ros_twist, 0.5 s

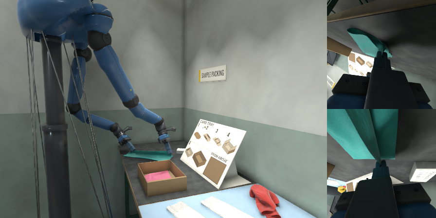R 551 -126 39, 13 -43 -89, 73 65 -20, 2. L 368 77 36, 39 -65 -66, 73 65 -21, 3. Base. Camera -178 -1208 462, 53 84 -10, 85 -53 -1

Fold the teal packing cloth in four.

right_twist: {linear: {x: 0.000, y: 0.000, z: 0.000}, angular: {x: 0.00, y: 0.00, z: 0.00}}
right_gripper: {position: 0.003}
left_twist: {linear: {x: 0.000, y: -0.001, z: 0.000}, angular: {x: 0.00, y: 0.00, z: 0.00}}
left_gripper: {position: 0.003}
cmd_vel: {linear: {x: 0.000, y: 0.000}, angular: {z: 0.000}}
